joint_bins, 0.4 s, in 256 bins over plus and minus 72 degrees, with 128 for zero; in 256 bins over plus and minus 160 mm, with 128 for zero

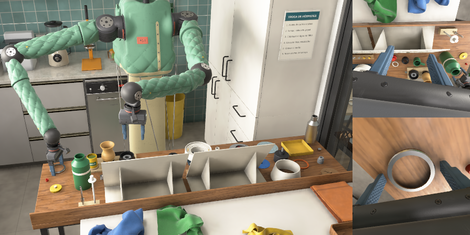R joints 50 80 -100 104 65 -45 -35, 479 -606 813, 0 0 -100, 94 -34 0, 105. L joints 76 -3 -67 58 65 -101 40, 919 -211 1232, 0 0 -100, -27 -96 0, 64. Torso joints 934. Base. Camera 2303 -352 2081, -85 20 -48, 23 97 1

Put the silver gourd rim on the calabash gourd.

128 128 128 128 129 128 128 174 128 128 128 128 128 128 128 149 128 128 128 128
